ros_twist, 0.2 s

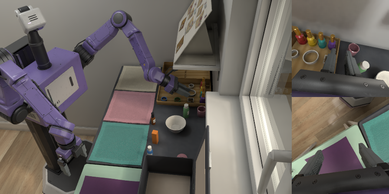R 427 -284 889, 0 0 -100, 0 100 0, 94. L 652 346 865, 79 31 -53, 37 -93 0, 26. Base. Camera 1075 -710 1829, -41 63 -66, 87 49 -7

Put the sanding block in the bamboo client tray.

right_twist: {linear: {x: 0.000, y: 0.000, z: 0.000}, angular: {x: 0.00, y: 0.00, z: 0.00}}
right_gripper: {position: 0.094}
left_twist: {linear: {x: -0.118, y: -0.195, z: 0.009}, angular: {x: 0.01, y: 0.06, z: -0.16}}
left_gripper: {position: 0.026}
cmd_vel: {linear: {x: 0.000, y: 0.000}, angular: {z: 0.00}}
